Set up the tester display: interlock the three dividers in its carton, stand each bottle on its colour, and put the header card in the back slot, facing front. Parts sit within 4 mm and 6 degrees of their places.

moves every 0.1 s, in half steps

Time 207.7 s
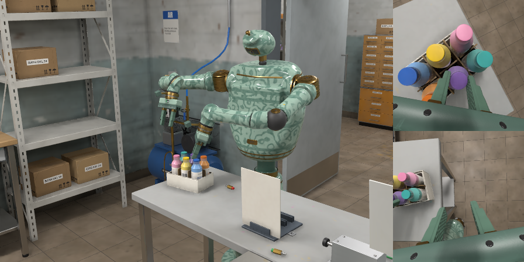C515 R457629768478593470421500561044e456591854 L492658724462593498494499600043e581609701

hold
hold
L502500500
hold
hold
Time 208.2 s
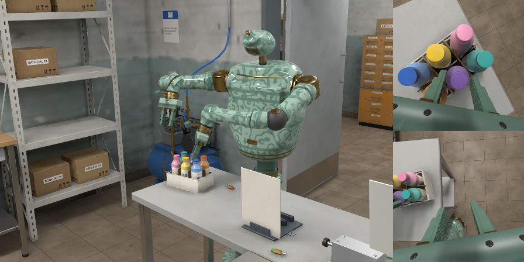C515 R457629768478593470420500561044e456592854 L492658724462593498494499600044e581609701

hold
R507490491498494502500 L502480500
R514482477496486504500 L502458500
R524480462491478505500 L511440495500498500500
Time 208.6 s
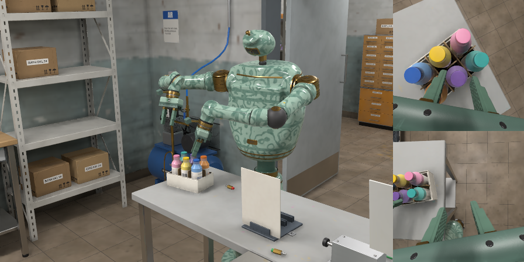C515 R459627764478592467416500555044e456591852 L492653724462593498494499600044e581607700

R533480447489474505500 L523428486500496502500
R540482437488470505500 L547434470500492504500
R542486434488468505500 L570448454500488504500
R542490438488468505500 L583458445499486506500e583492451
